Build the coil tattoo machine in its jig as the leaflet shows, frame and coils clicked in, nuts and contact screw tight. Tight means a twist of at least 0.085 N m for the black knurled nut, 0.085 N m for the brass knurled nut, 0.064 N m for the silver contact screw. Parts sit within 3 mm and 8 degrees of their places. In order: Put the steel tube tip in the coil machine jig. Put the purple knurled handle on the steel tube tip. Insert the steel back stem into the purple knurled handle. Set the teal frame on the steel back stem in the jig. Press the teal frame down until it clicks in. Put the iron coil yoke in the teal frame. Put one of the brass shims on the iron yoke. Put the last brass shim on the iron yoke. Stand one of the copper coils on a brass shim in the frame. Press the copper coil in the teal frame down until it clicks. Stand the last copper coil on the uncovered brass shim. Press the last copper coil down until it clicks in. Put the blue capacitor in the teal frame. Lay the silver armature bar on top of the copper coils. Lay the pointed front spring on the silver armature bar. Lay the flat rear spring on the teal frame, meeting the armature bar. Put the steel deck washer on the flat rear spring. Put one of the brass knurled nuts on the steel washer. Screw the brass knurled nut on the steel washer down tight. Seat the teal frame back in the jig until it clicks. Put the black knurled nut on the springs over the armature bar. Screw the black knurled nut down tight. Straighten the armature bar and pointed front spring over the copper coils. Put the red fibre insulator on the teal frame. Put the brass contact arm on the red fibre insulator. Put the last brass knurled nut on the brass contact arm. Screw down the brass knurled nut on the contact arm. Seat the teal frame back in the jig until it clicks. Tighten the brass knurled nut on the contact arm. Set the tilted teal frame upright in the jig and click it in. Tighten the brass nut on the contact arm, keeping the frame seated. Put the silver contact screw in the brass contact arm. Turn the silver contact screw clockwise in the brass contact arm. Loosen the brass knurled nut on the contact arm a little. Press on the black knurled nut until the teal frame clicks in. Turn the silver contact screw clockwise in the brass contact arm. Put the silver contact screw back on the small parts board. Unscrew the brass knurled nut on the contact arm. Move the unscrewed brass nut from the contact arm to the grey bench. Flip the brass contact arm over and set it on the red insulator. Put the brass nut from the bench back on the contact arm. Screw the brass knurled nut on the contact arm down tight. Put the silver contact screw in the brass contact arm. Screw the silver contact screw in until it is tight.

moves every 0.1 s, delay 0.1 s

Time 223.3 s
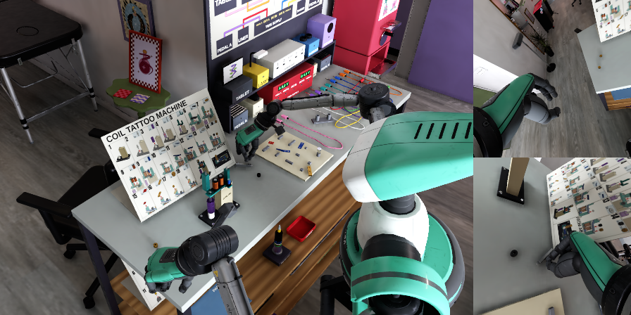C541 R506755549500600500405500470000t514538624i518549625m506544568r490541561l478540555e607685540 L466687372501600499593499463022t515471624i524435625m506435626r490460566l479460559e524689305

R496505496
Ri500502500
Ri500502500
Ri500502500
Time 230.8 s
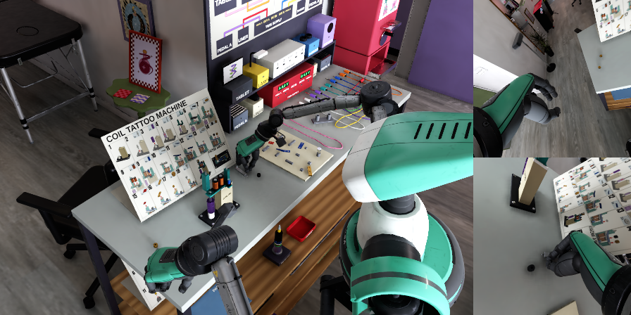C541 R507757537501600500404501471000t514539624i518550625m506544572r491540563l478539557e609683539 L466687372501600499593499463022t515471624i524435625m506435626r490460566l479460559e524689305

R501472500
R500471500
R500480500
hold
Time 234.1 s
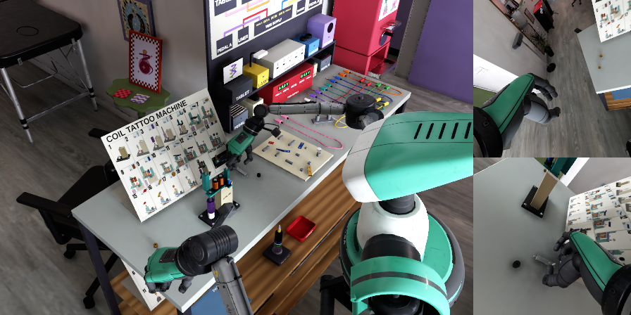C541 R500756539501600499420500440019t517525606i517573608m506543574r490540566l478539560e598694540 L466687372501600499593499463022t515471624i524435625m506435626r490460566l479460559e524689305

Rt499497499i500499499m500500498r500500498l501500498
Rt500496500i501496500m500500501r501500500l501500500
Rt500502500i500496501m500500501
Rt500504501i500496501m500500501r500500501l500500501
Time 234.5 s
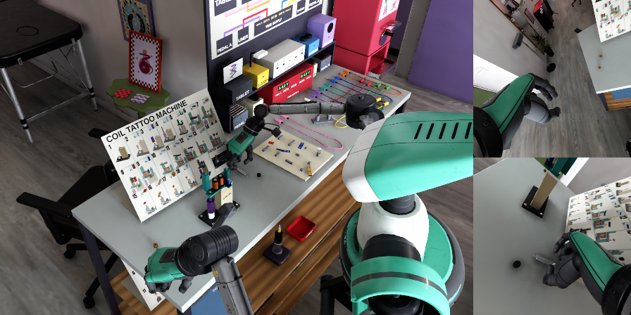C541 R501756539501600499420500440017t517524606i517568607m506543573r490540565l479539559e598694540 L466687372501600499593499463022t515471624i524435625m506435626r490460566l479460559e524689305

Rt501504500
Ri500499500
Rt500501499i500497499m500500499r500500499
Rt500499500i500499500m499500500r500501500
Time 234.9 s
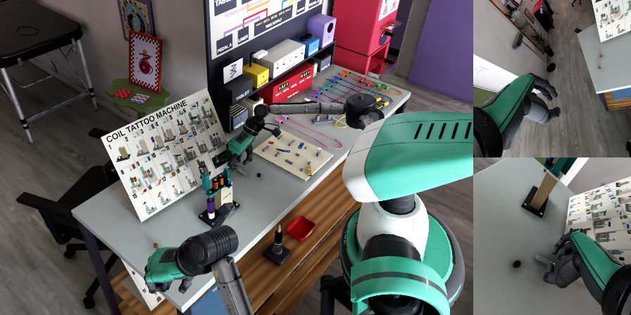C541 R501756539501600499420500440010t518528606i518564608m506543574r490540566l479539560e598694540 L466687372501600499593499463022t515471624i524435625m506435626r490460566l479460559e524689305

Rt500499500i500499499m499500500r500501500
R500503500t500501500i500501500m500500501r500500501
R501510500500499500500
R501517499t500501500
R501518499
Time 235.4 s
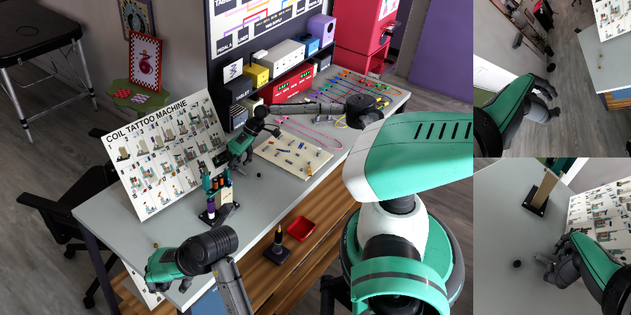C541 R501759539501600499421500439010t517529606i518564608m506543574r490540567l479539560e598695540 L466687372501600499593499463022t515471624i524435625m506435626r490460566l479460559e524689305

R500514499
R500507500501500500500
hold
hold
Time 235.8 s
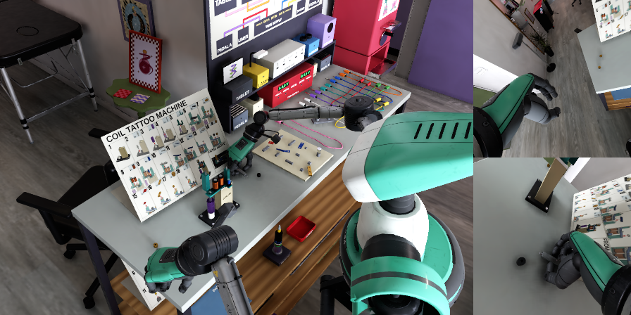C541 R501764538501600500421500439010t517529606i518564607m506543575r490540567l479539560e597696540 L466687372501600499593499463022t515471624i524435625m506435626r490460566l479460559e524689305

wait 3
R501500500
R501501501
hold
Ri499500501
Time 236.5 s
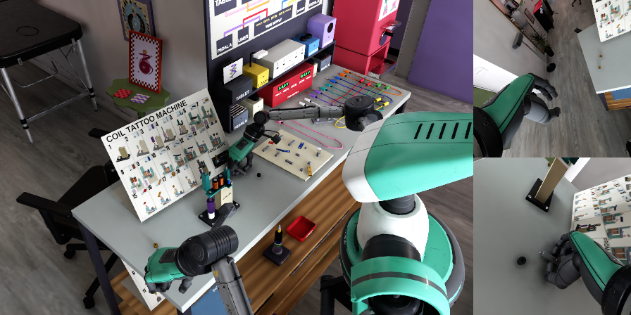C541 R501764539501600500421501439010t517529606i518564607m506543575r490540567l479539560e598696540 L466687372501600499593499463022t515471624i524435625m506435626r490460566l479460559e524689305

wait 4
Ri499501501
hold
hold
R500500500
Rt500504501i500496501
Ri501495500
R500501500t500504500i501495500
Rt500503500i501495500
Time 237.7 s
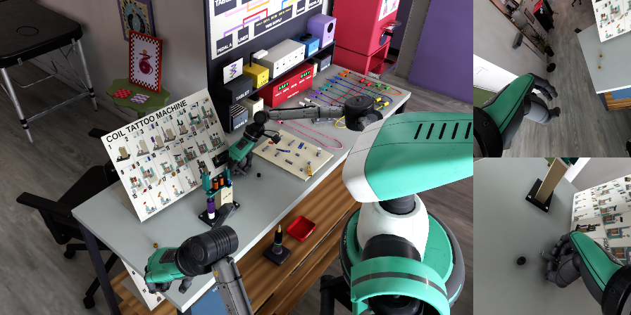C541 R501763539501600500421501439005t518532607i518561608m506543575r490540567l479539560e598696540 L466687372501600499593499463022t515471624i524435625m506435626r490460566l479460559e524689305

Ri500495500
Rt500502500i500495500
Rt500499499i500499499m500500499r500500499
Rt501502497i501497497m500500497r500500497l500500498
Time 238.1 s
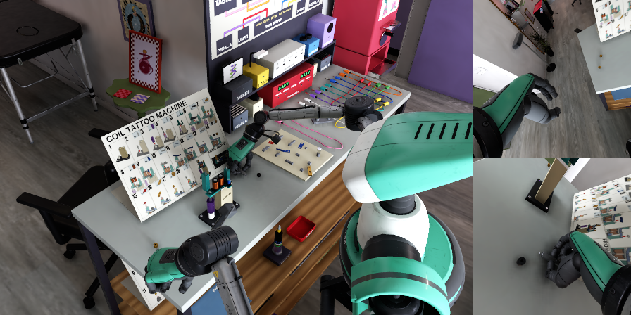C541 R501763539501600500421501439002t517534607i518557608m506543575r490540567l479539560e597696540 L466687372501600499593499463022t515471624i524435625m506435626r490460566l479460559e524689305

Rt501504497i501496497l501500497
Rm500500497r500500497
Rt500504498i501495498m500500497r500500497l501501497
Rt500505498m500500497r500500497
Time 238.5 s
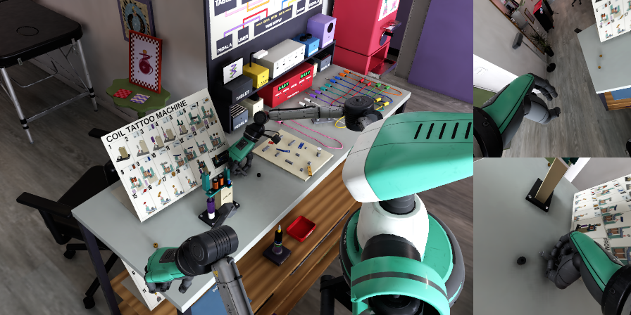C541 R501764539501600500421501439001t518534606i519557607m506543570r490540563l479540556e598696540 L466687372501600499593499463022t515471624i524435625m506435626r490460566l479460559e524689305

Rm500500497r500500497l500500498
R500501500m500500497r500500497l500500498
hold
Rm500500497r500501497l500501498
hold
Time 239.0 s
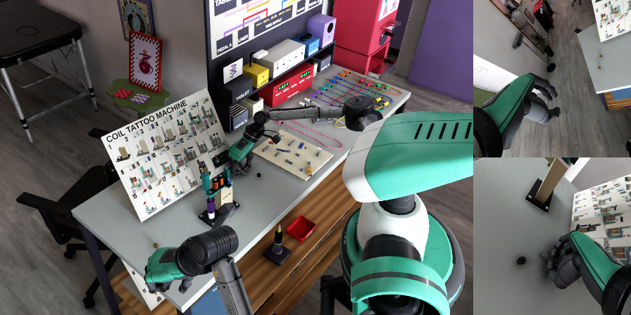C541 R501763539501600500421501439001t518534606i519557607m506543566r490540559l479540553e597696540 L466687372501600499593499463022t515471624i524435625m506435626r490460566l479460559e524689305

hold
Rm500501498r499501499l500501499
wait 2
R500498500m500501499r500501499l500500499
R500495500
R500491500
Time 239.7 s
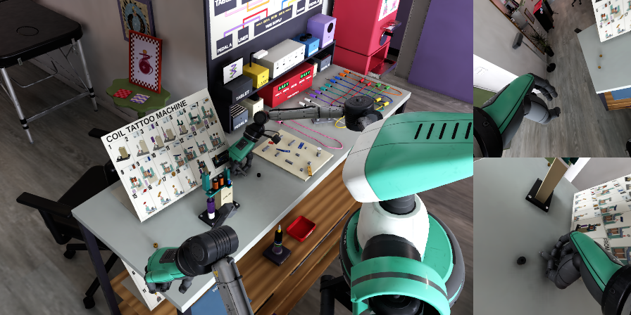C541 R501763539501600500421501439002t518534606i519557607m506545563r490542557l478542551e597696540 L466687372501600499593499463022t515471624i524435625m506435626r490460566l479460559e524689305

R500489500
R500485500
R500483500
R500487500
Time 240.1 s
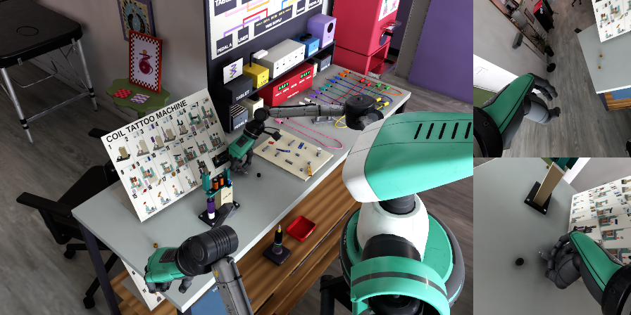C541 R501759539501600500421501439002t518534606i519557608m506545563r490542556l478542551e598695540 L466687372501600499593499463022t515471624i524435625m506435626r490460566l479460559e524689305

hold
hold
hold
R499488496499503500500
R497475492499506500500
